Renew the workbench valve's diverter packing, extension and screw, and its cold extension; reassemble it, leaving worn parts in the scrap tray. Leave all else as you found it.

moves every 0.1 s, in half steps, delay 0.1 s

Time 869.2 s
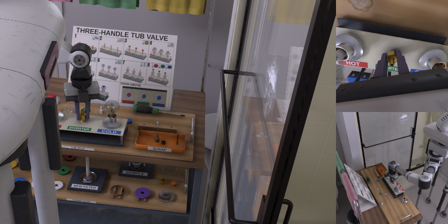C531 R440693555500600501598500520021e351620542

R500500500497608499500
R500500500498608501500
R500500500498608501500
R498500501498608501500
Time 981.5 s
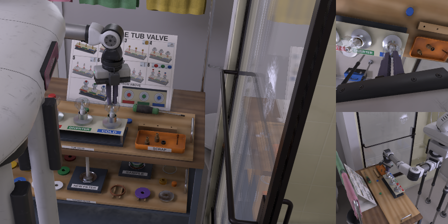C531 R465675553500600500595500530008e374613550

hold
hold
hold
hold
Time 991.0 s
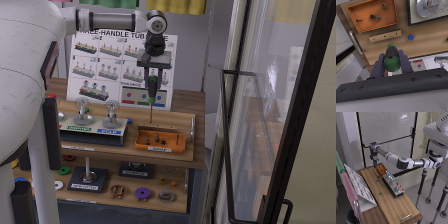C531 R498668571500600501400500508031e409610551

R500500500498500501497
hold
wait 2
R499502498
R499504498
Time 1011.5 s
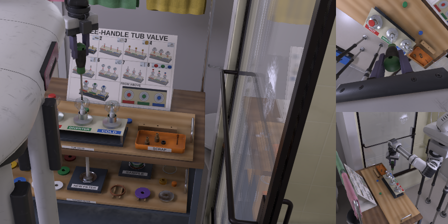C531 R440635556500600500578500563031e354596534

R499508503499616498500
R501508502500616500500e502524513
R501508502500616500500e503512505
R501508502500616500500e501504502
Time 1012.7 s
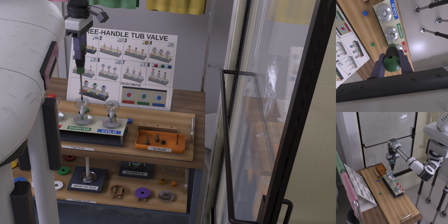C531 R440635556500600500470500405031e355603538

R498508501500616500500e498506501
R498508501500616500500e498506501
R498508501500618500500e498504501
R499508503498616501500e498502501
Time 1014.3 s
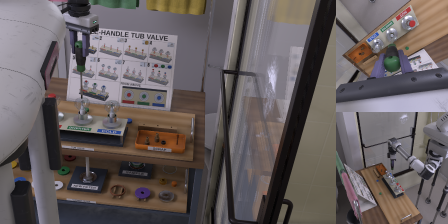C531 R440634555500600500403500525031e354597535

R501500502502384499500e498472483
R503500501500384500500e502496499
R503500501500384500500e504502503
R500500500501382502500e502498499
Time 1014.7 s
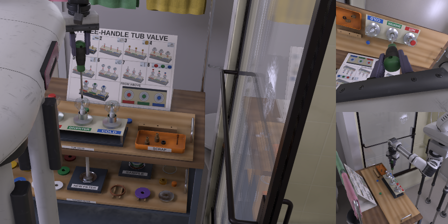C531 R440634556500600500412500452031e354594533

R500500500501382502500e501504502
R500500500500384500500e499504503
R499502503500384500500e497500499
R498502501501382502500e498502501
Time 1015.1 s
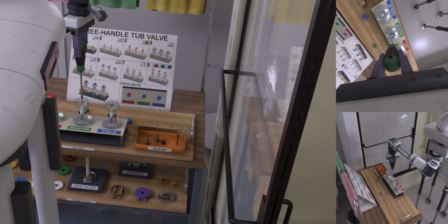C531 R440634556500600500480500402031e354594533

R500500500503382501500e499506503
R500500500503384501500e499498498
R498500501500384500500e499500498
R498500501500382500500e499506503
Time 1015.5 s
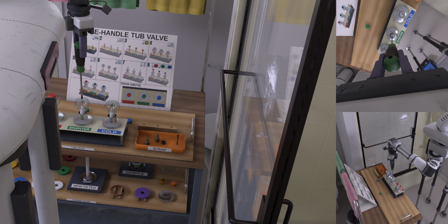C531 R440634556500600500562500422031e354594533

R500500500500382500500e498502501
R500500500501384502500e499496498
R499500498501384502500e499496498
R499502498501382502500e498496496
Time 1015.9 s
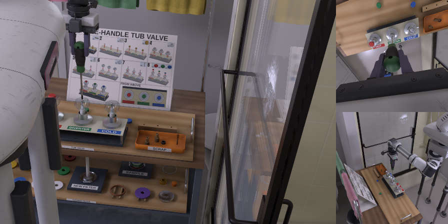C531 R440634556500600500600500497031e354594533

R498502501501382502500e499498498
R498500501501382502500e499506503
R500500500500392500500e498496496
R501502497500432500500
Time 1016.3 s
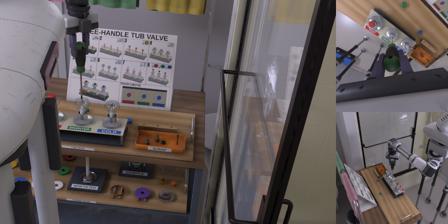C531 R439634556500600500566500575031e354594533

hold
R500504500
R499508503500504500500
R498510501500516500500
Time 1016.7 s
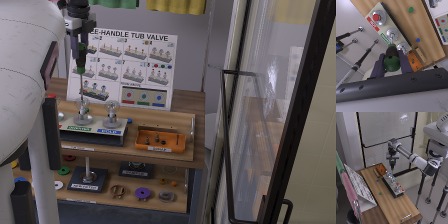C531 R439635556500600500551500586031e353593532

R500508500500534500500
R501508502500566500500e502536521
R499508503500598500500e503540523
R499508503500612500500e503542523
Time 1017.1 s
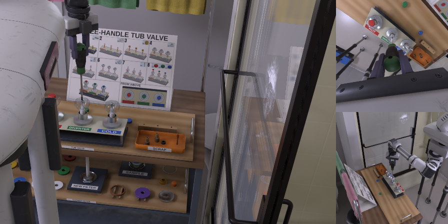C531 R440635556500600500578500563031e354597535

R501508502500616500500e503538521
R501508502500616500500e504522512
R501508502499616498500e498506501
R499508503499616498500e499508503
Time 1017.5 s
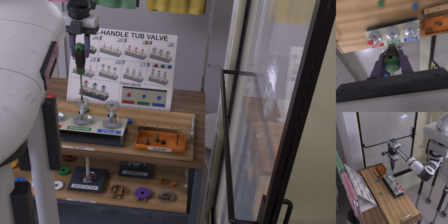C531 R440635556500600500596500473031e355603538

R501508502500616500500e498502501
R501508502500616500500e502506504
R501508502500616500500e501504502
R501508502500618500500e498504501
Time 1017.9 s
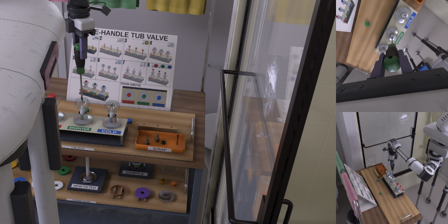C531 R440635556500600500552500415031e355604539

R500508500500616500500e498504501
R500508500500616500500e496496495
R500508500500616500500e496500497
R498508501500616500500e498504501
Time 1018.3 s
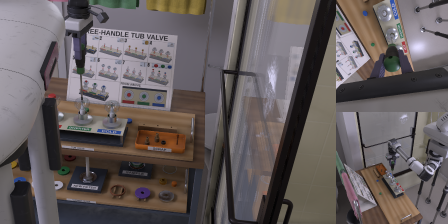C531 R440636556500600500470500405031e355603539

R500508500498616501500e498502501
R499508503498616501500e499506503
R498508501500618500500e497502499
R498508501500618500500e498506501
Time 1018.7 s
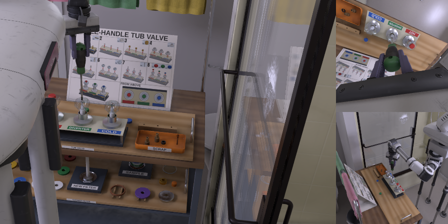C531 R440636555500600500408500460031e355604539

R498508501500616500500e498504501
R498508501500616500500e498494496
R498510501500608500500e497500499
R498508501500568500500e502508504
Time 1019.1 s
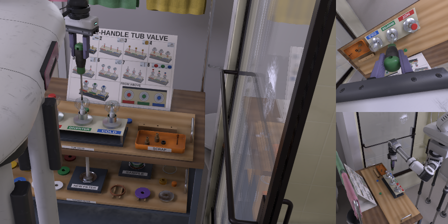C531 R440636555500600500409501542031e354603538

R501508502501526502500
hold
hold
R498496501500498500500
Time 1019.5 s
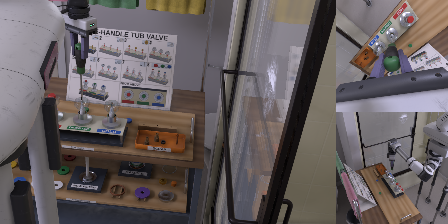C531 R440636555500600500420500560031e355604539

R499486503500486500500
R500486500500446500500
R502494499501406502500
R502500499501388502500
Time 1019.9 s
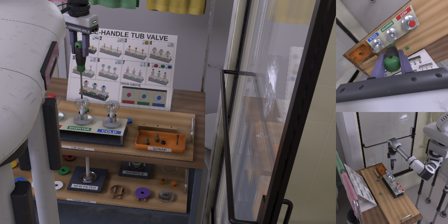C531 R440634555500600500403500525031e354598536

R501500502502384499500e496472482
R501500502502384499500e498496496
R500500500500388500500e501494497
R500500500500414500500
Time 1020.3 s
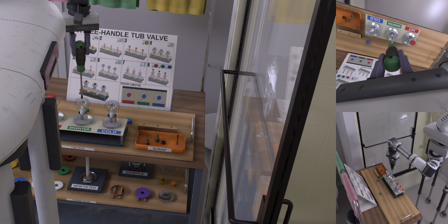C531 R440634556500600500412500452031e354595534

R500500500500444500500e501502502
R500500500500460500500e503516510
R501500502500462500500
R500500500500462500500
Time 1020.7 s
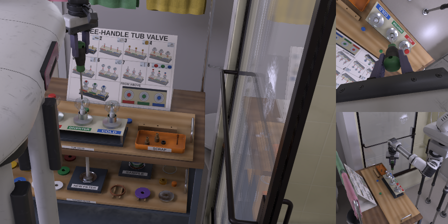C531 R440634556500600500440500420031e354595534

R499500498501456502500e501500502
R500500500501430502500e500506504
R501502502500400500500e501504502
R501500502500386500500e499506503
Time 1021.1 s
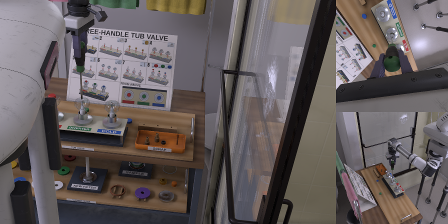C531 R440634556500600500481500402031e354594533

R498500501503384501500e498502501
R498500501503384501500e499498498
R500500500501382502500e498504501
R500500500500382500500e499504503
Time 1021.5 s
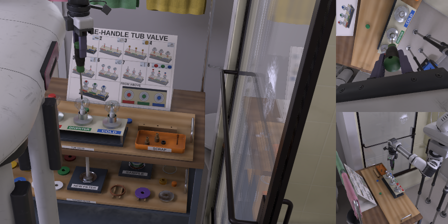C531 R440634556500600500571500429031e354595534

R500500500500384500500e499498498
R497500499501384502500e498502501
R497500499501382502500e498496496
R500502500501382502500e499490494
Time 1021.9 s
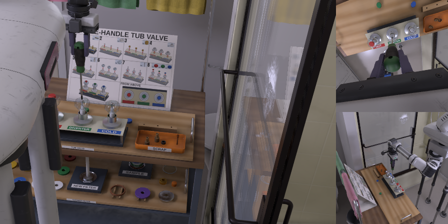C531 R439634556500600500600500509031e354594533

R500500500501382502500e500500500
R499500498500384500500e499506503
R499502498500392500500e497502499
R500502500501432502500
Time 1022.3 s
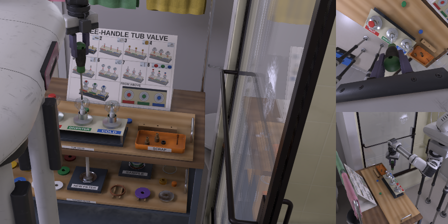C531 R439635556500600500567500574031e354594533

R500502500501474502500
R500504500500496500500
R500508500500506500500
R500508500500516500500
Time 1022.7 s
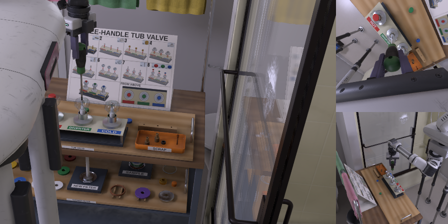C531 R439635556500600500551500586031e353593533

R498510501500532500500
R499508503500566500500
R499508503500598500500
R501508502500614500500
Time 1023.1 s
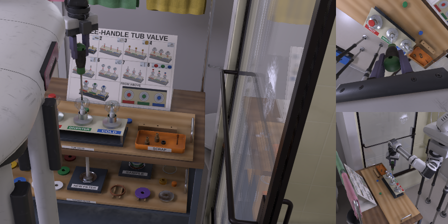C531 R439636556500600500584500555031e354600536

R501508502500616500500e503526514
R501508502499616498500e502516508
R499508503499616498500e498504501
R501508502500616500500e499506503
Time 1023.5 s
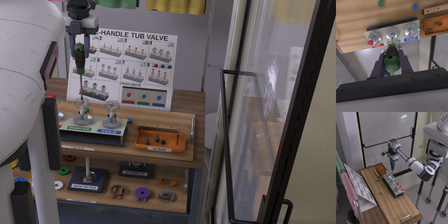C531 R440636556500600500599500483031e354603538

R501508502500616500500e501504502
R501508502500618500500e500502500
R501508502500616500500e499506503
R501508502500616500500e498502501
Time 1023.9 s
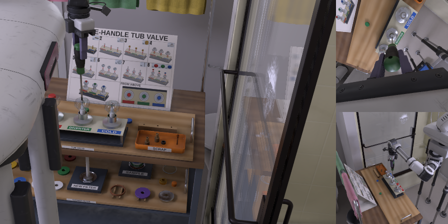C531 R440636556500600500552500414031e355603539

R501508502500616500500e499498498
R500508500500616500500e496500497
R500508500500616500500e496500497
R500508500500616500500e499506503
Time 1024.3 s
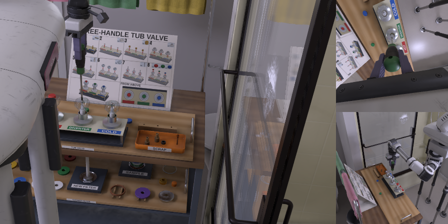C531 R440636556500600500460500408031e355603538

R498508501500616500500e497502499
R498508501498616501500e499506503
R498508501498616501500e498504501
R500508500500618500500e500500500
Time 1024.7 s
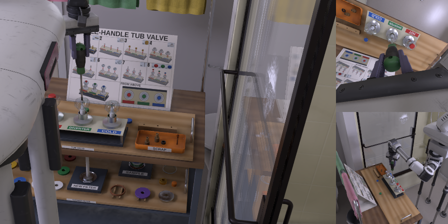C531 R440636555500600500405500470031e355604539

R498508501500616500500e497502499
R498508501500616500500e498496496
R499508503500608500500e499508503
R499508503500570500500e502516508
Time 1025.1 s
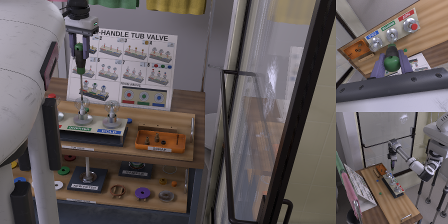C531 R440636555500600500409501542031e354603538

Re503510505
R500508500501506502500
R500508500
hold
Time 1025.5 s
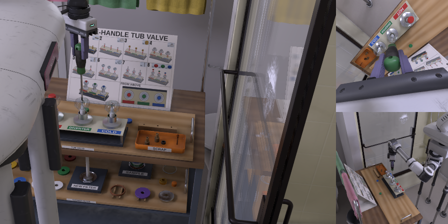C531 R440636555500600500420500560031e355605539

R499496503500496500500
R499486503500486500500
R500486500501446502500
R501494497501406502500
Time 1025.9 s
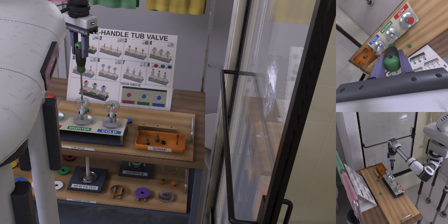C531 R440634556500600500415500552031e355604539

R502500499502388499500
R501500502502384499500e497468481
R501500502500382500500e499488494
R501500502500382500500e501494497
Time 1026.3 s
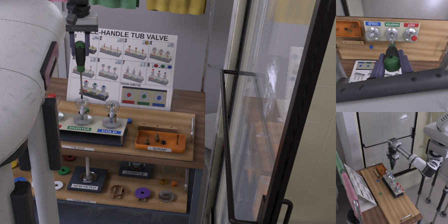C531 R440634556500600500404500472031e354595534

R500500500501384502500e501502502
R500500500501384502500e502498499
R501500502500384500500e500494496
R501500502500382500500e500500500
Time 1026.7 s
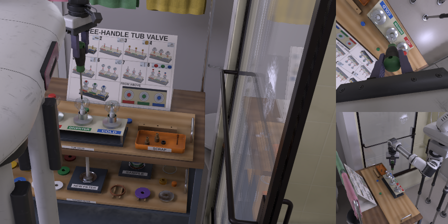C531 R440634556500600500470500405031e354594533

R500502500500382500500e499504503
R500502500503384501500e500500500
R498500501501384502500e500502500
R498500501501382502500e499506503
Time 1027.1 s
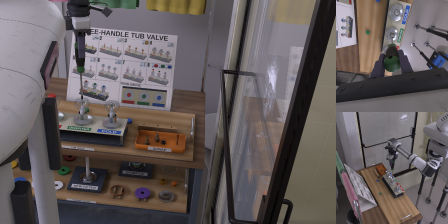C531 R440634556500600500553500415031e354594533

R500500500500382500500e497500499
R499500498501384502500e497500499
R497500499501384502500e499498498
R500502500501382502500e497494495
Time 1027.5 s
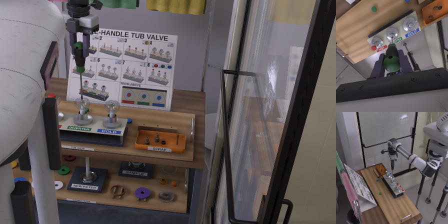C531 R440634556500600500597500476031e354595533

R500500500501382502500e499498498
R499500498501384502500e499504503
R500500500503384501500e497500499
R500502500503390501500e498504501
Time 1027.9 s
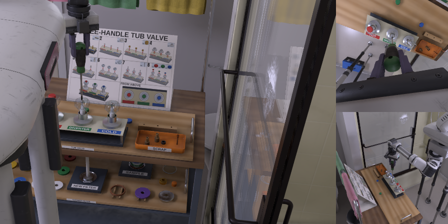C531 R439635556500600500574500567031e354594533

R499502498500430500500
R500502500
R500504500
R500508500500506500500
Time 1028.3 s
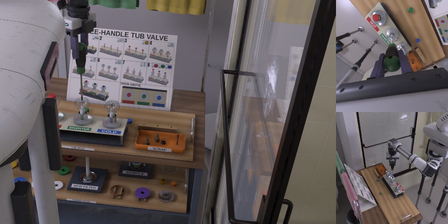C531 R439635556500600500550500586031e353594533

R500510500500516500500
R499510503500532500500e498524514
R499510503500566500500e500530518
R499510503500598500500e503534519
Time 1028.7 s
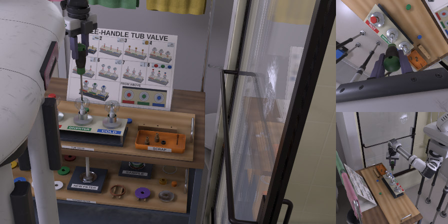C531 R439636556500600500565500576031e353597535

R501510502500614500500
R501510502500616500500e502526513
R499510503500616500500e501514506
R499510503499616498500e498506501
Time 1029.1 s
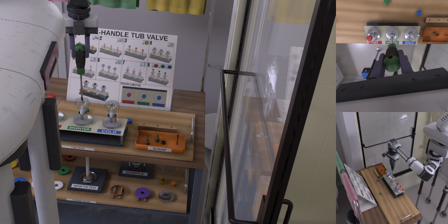C531 R440636556500600500600500504031e355603538

R501510502500616500500e498504501
R501510502500616500500e502506504
R501510502500616500500e500500500
R501508502500616500500e499508503
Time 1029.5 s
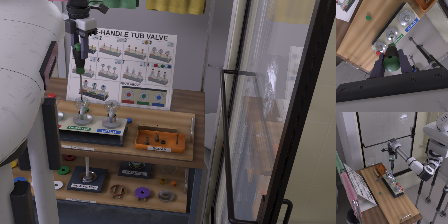C531 R440636556500600500569500428031e355604539

R501510502500616500500e498504501
R501510502500618500500e498494496
R500508500499616498500e497502499
R500508500500616500500e497502499
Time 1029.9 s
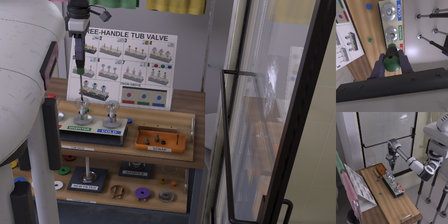C531 R440636556500600500491500400031e355603538

R500510500500616500500e499508503
R498510501500616500500e498504501
R498510501498618501500e498504501
R499508503498616501500e499506503
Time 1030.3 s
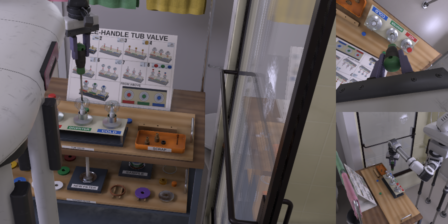C531 R440636555500600500419500441031e355603539

R498510501500616500500e497502499
R498510501500616500500e497502499
R498510501500616500500e497502499
R499510503500610500500e500502500
